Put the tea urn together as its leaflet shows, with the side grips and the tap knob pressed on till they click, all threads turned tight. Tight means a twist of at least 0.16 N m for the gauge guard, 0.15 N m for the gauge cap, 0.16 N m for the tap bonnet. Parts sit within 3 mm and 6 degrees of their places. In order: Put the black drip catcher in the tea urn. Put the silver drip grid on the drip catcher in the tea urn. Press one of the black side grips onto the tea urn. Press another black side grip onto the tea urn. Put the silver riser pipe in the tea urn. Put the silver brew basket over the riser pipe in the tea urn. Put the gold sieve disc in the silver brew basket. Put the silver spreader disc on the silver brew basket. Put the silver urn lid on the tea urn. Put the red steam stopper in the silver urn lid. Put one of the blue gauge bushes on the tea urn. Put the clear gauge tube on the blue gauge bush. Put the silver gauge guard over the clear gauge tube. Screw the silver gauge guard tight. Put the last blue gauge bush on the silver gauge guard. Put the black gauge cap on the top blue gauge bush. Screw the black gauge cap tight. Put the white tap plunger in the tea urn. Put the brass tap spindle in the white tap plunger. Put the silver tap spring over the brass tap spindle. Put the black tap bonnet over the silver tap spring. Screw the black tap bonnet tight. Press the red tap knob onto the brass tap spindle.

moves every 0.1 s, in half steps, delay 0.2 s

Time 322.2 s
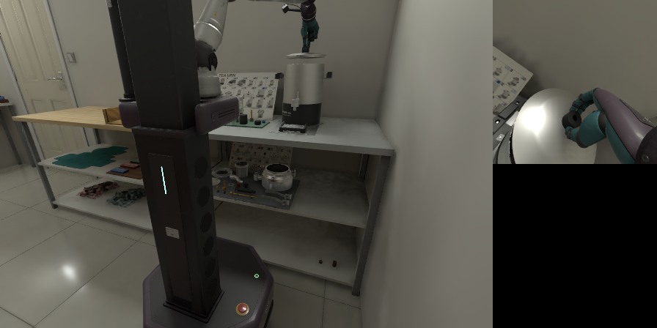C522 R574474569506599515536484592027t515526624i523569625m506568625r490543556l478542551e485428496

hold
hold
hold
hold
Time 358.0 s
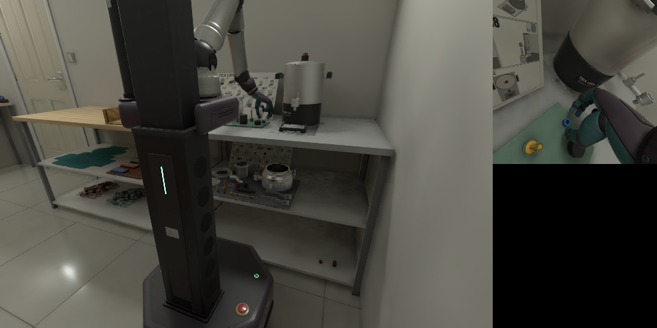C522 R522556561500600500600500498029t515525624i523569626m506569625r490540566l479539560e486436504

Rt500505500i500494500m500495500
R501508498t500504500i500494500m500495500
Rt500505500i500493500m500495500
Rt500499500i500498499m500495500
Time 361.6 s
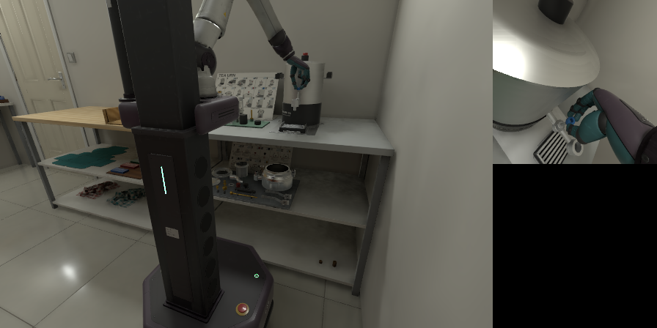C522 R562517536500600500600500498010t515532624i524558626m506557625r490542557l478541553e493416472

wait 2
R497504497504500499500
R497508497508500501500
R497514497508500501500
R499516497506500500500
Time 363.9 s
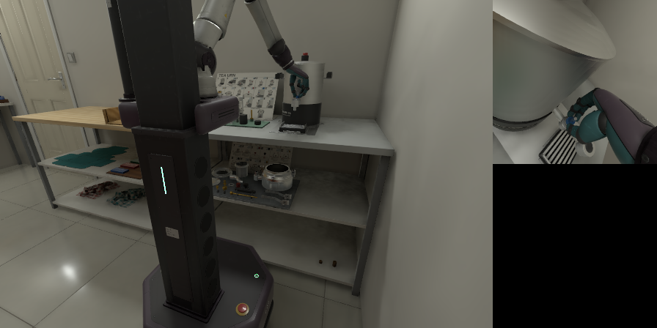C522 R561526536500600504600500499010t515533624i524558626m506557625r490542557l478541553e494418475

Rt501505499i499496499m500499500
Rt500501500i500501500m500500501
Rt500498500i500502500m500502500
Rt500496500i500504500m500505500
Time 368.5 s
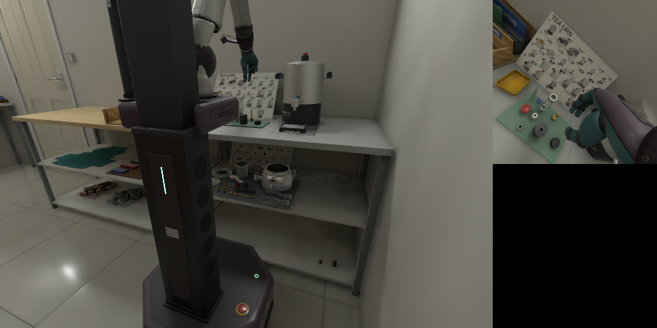C522 R498509560499600500519500598028t515525624i524568625m506568625r490540566l479539560e487410456

R444548563501448498500
R442548562501448498500
R442548562502448501500
R445546561502450501500
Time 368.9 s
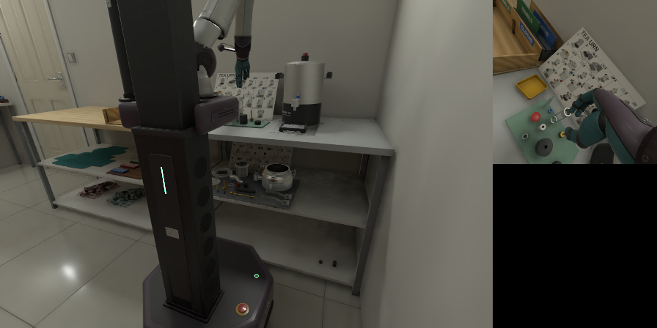C522 R489517570500600499490500599028t515525624i524568625m506568625r490540566l479539560e501418466

R448546558502452501500
R452546553502456501500
R463546538500468500500
R478542522500482500500
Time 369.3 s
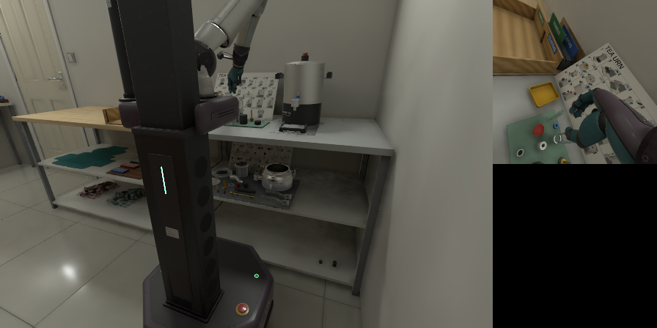C522 R480524580500600500462500593028t515525624i524568625m506568625r490540566l479539560e513431478

R488528509
R497514501503496499500
hold
hold
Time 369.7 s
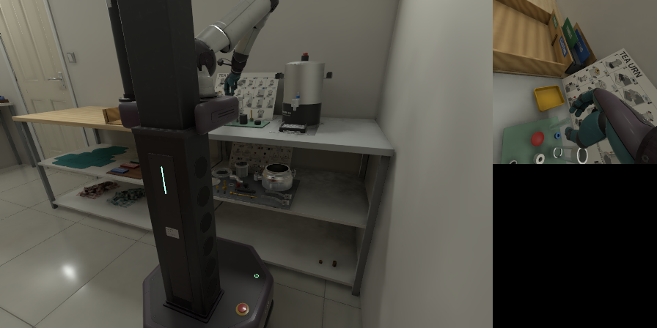C522 R476531584500600499452500588028t515525624i524568625m506568625r490540566l479539560e517440486

hold
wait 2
R498510499
R497522501
R497540501
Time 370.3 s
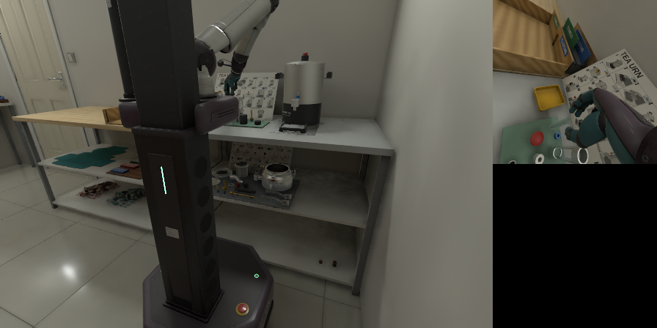C522 R476531584500600500451500587028t515525624i524568625m506568625r490540566l479539560e517440486

R500552500
R501560498
R499558497t500504500i500495500m500495500
R499548497
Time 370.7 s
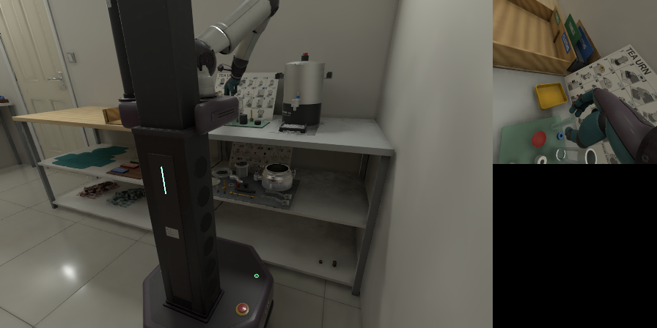C522 R476538585500600500451500587028t515525624i524568625m506568625r490540566l479539560e517443488

R499534497t500504500i500495500m500495500
R501520496t500503500i500495500m500495500
Rt500503500i500495500m500495500
Rt500503500i500494500m500495500
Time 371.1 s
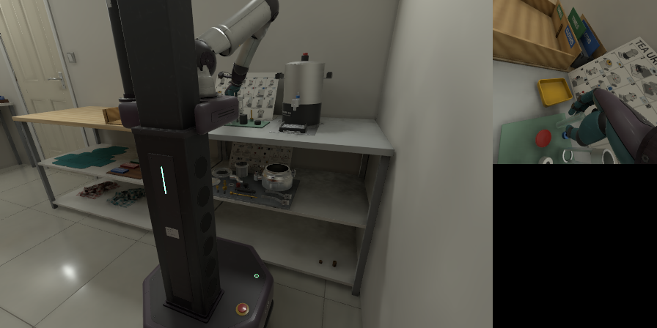C522 R476546585500600500451500587018t515530624i524563626m506563625r490540566l479539560e517446492

Rt500503500i500494500m500495500
Rt500504500i500494500m500495500
Rt499500500i500498499m500499499
Rt500506498i499496498m500497498r500500499l500500499
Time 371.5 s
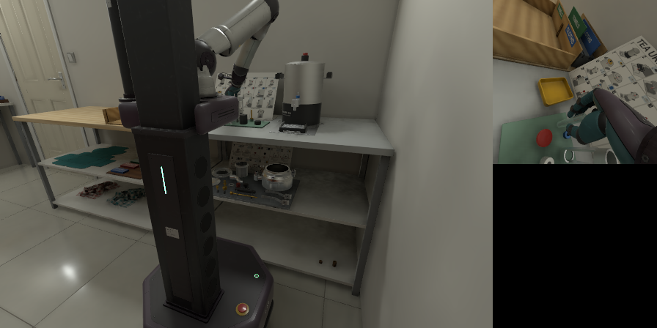C522 R476547585500600500451500587009t515532624i524557626m506557626r490540566l479539560e517447492

Rt501512496i498494497m499495497r500500497l500500497
R501498498t502515495i498492497m499493497l501500497
Rr500500497l501501497
Ri498492497m500493497r500500497l501501497
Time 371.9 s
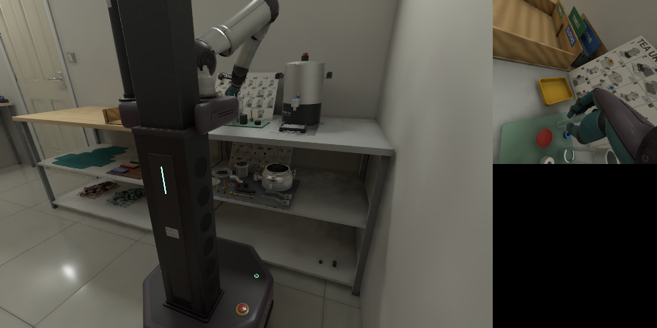C522 R476547585500600500451500587006t515535624i524555625m506556625r490540564l478539558e517447492

Rt500508498i499494498m500496498r500500497
R501490498r500500497l500500498
R501474498r500501497l500500498
R501454496500502500500l500500498
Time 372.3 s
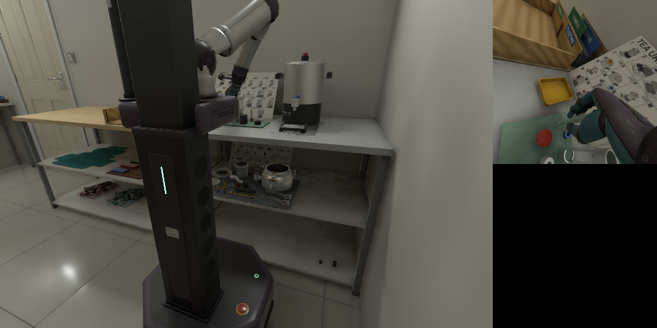C522 R476547585500600500451500587006t516535624i524555625m506555625r490540560l479540554e517447492

R502438494500504500500e498474476
R505424485500510500500t500509497r500501498l500501498e489454464
R515414469500522500500
R522408455500534500500
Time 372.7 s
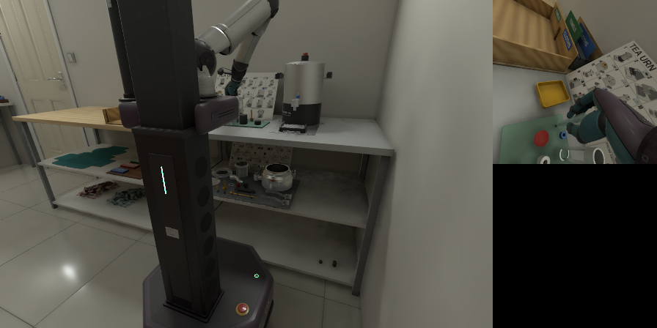C522 R476539584500600500453500588006t516534624i524555625m506555625r490541558l479540552e517444490

R529410442498544499500r499501499l500501500
R531414435497548501500t500510497i498494498
R534416433498550499500
R536418432500550500500t500511497m500495498
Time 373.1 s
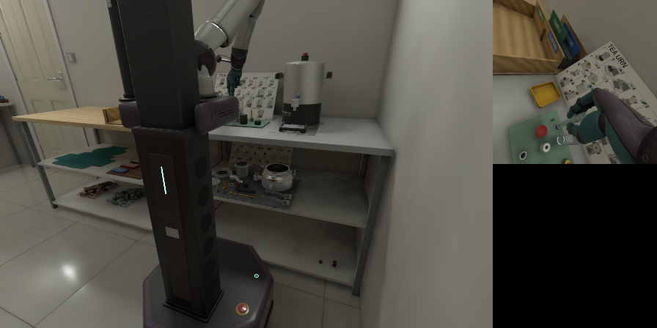C522 R480525577500600500470500595005t516535624i524555625m506555625r490542556l478542551e511430480

R536418432498550499500t500513496i498493497m500494498
R538422435498550499500i498492497m500494497
R543426437498552499500
R548432441500552500500
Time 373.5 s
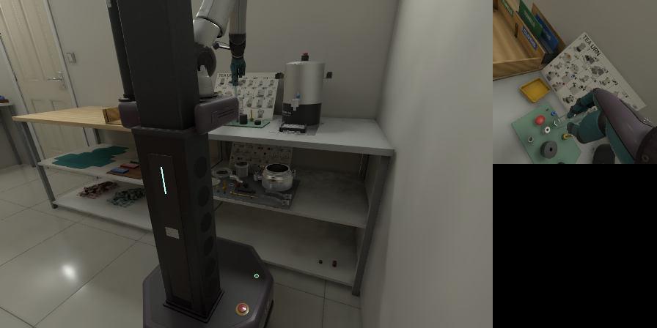C522 R486512567500600499498501600005t515535624i524555625m506556625r490543556l478542551e496415466

R554440443500552500500t501511497i498493498m500495498
R561446447498550499500t501512496i498493497m500494497
R568454450497550501500t500511496
R575462454497550501500t501513496
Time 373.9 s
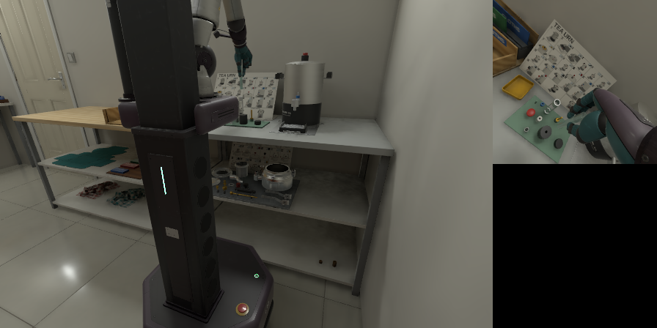C522 R494501557500600499527501596005t515535624i524555626m506556625r490543556l478542551e481408454

R582468459498552499500t500511497m500495498
R588476461498552499500t500510497i499494498m500496498
R595484465498550499500t500509497i499495498
R600490467500550500500
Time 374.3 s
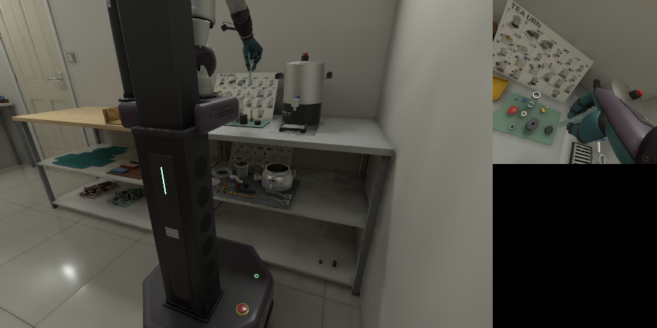C522 R506495550499600498554502584006t515535624i523555625m506556625r490543556l478542551e473406449

R606494469500550500500
R608498470500552500500
R607498472498552499500e536510523
R607500472498552499500
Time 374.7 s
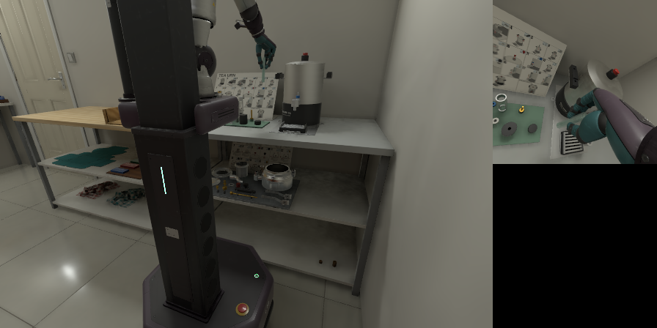C522 R522494545498600498575503566006t515535624i524555625m506556625r490543556l478542551e474406450

R609498472498550499500
R610498471498550499500
R607498472498550499500
R605502473499550497500
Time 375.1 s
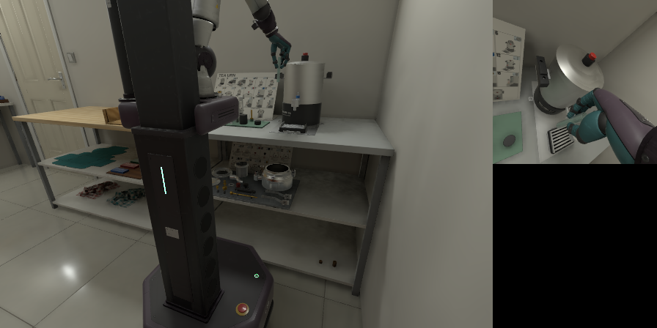C522 R540494541497600498591504541006t515535624i524555625m506556625r490543556l478542551e480408454

R598506473501548498500
R580516477500538500500
R550528486500524500500
R523530493
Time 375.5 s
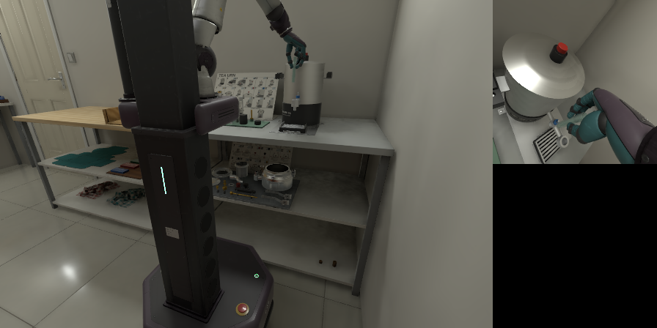C522 R557494537497600499599503515006t515535624i524555625m506556625r490543556l478542551e487410460

hold
hold
R499502497
hold
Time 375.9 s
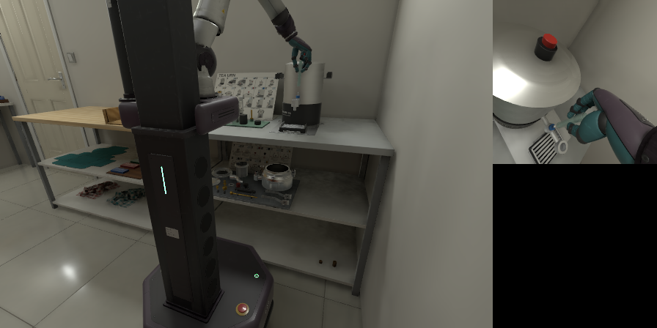C522 R562498536496600499600504507006t515535624i524555625m506556625r490543556l478542551e490412463

hold
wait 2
R499508497501500498500
R497520497501500496500
R496532499502502494500
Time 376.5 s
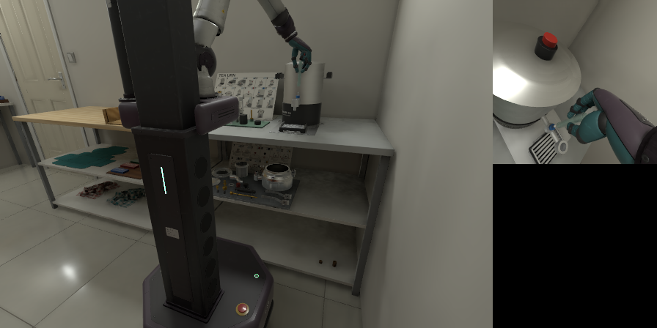C522 R562499536497600499600503507006t515535624i524555625m506556625r490543556l478542551e490412463

R494536498e507504509
R496532499499500496500
R499522497
R499512497
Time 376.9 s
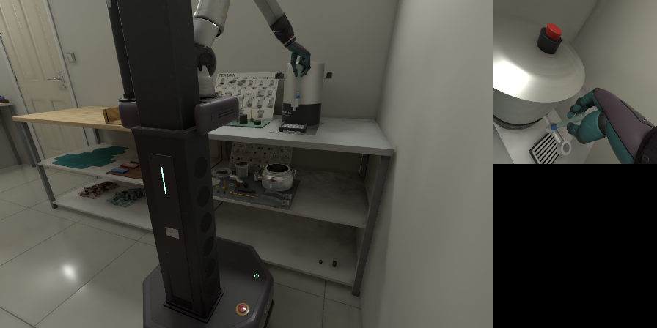C522 R561504537499600499600501507006t515535624i524555625m506556625r490543556l478542551e491413465

hold
hold
hold
hold
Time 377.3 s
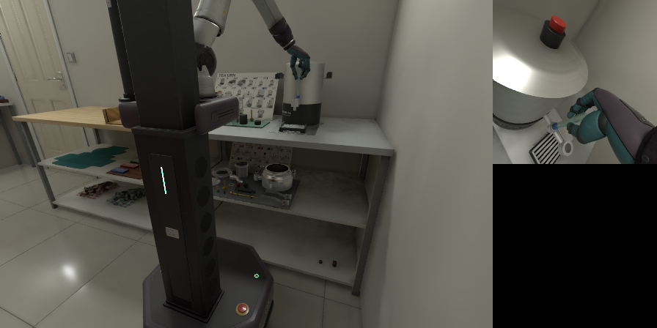C522 R561506536500600499600500507006t515535624i524555625m506556625r490543556l478542551e491413465

R501508498
R501514498
R499518497
R499516497
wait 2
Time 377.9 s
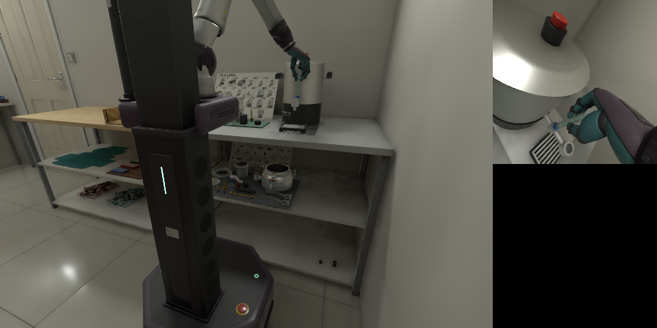C522 R561508536500600499600500507006t515535624i524555625m506556625r490543556l478542551e492414466

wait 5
Rt500505498i499498499m500498499
Rt500500501i500499500m500499500
Rt500498500i500502500m500502500
Rt500496500i500504500m500504500
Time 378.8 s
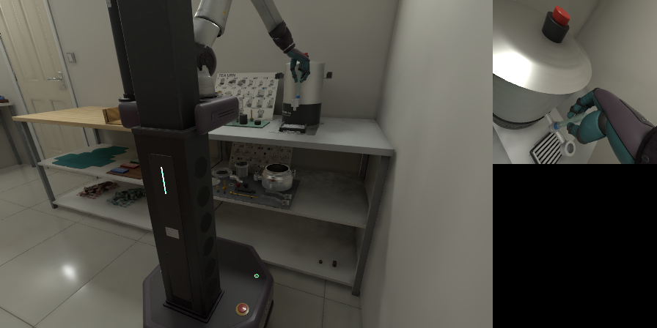C522 R561509536500600499600500507006t515535624i524555625m506556625r490543556l478542551e492414467

Rt500491500i501512500m500512500r500499502l500499501
Ri500512500m500511500r501497503l501498505
Rt500496500i500507500m500507500r500498506l500499503
Rm500501500r500499504l501498503
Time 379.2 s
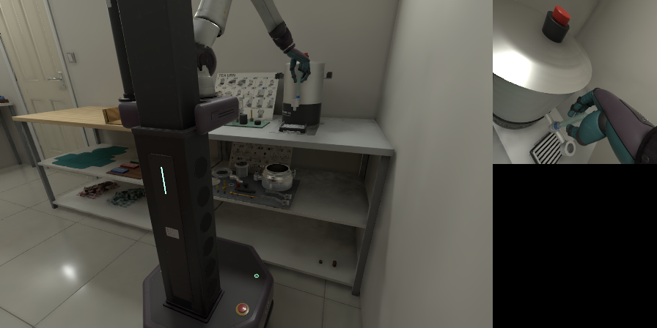C522 R561509536500600499600500507017t515529624i524561625m506562625r490542556l478542551e492414467

R499490497t500501500l501498503
R499474497r500500502
R499452497r500500502
R501432498r500500502l500500502
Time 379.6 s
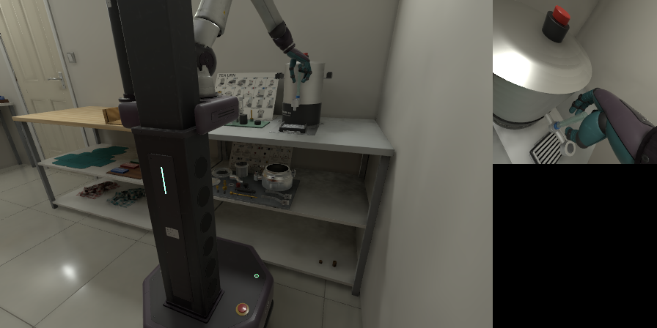C522 R561509536500600499600500507028t515525624i524568625m506568625r490540562l479539556e492414467

R501426498r500500502
R500432500r500500502
R498452499l500501501
R499472497
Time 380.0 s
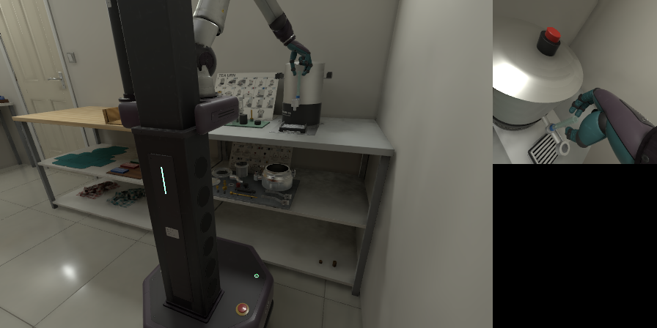C522 R561500536500600499600500507027t515526624i524568625m506568625r490540565l479538559e490412464

hold
hold
hold
hold
